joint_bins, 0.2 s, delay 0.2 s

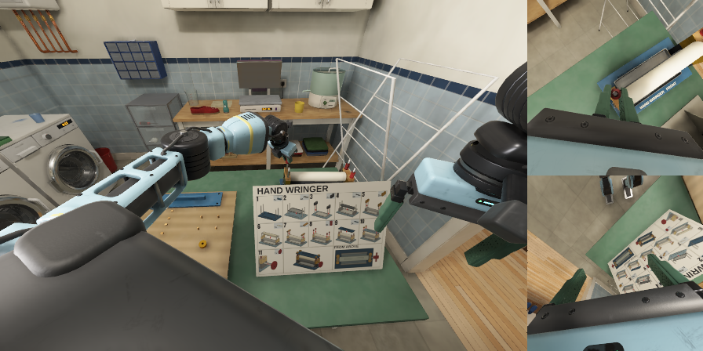R joints 102 29 -62 116 -76 114 -90, 346 -116 1193, 0 0 -100, 0 100 0, 110. L joints 95 23 -92 45 -94 54 5, 725 235 998, 47 -14 -87, -32 -95 -3, 15. Torso joints 505. Base. Head 27 40. Camera 105 39 1440, 68 35 -64, 45 -89 0

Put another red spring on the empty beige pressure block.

128 128 128 128 128 128 128 255 124 126 129 123 129 125 125 17 128 128 128 128 128 128
